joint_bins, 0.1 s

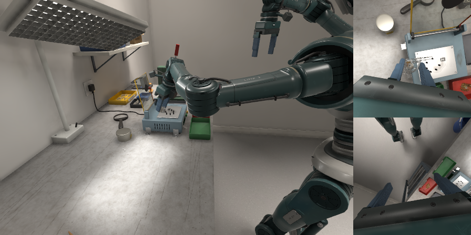R joints 124 13 -88 94 -56 97 -96, 352 13 365, 0 0 -100, 0 100 0, 110. L joints 72 59 -68 87 -117 81 48, 571 411 143, 36 16 -92, 38 -93 -1, 38. Torso joints 479. Camera -116 803 476, 74 -51 -44, -58 -81 -3

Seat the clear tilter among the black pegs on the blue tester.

128 128 128 128 128 128 128 255 130 116 127 120 124 131 132 82 128
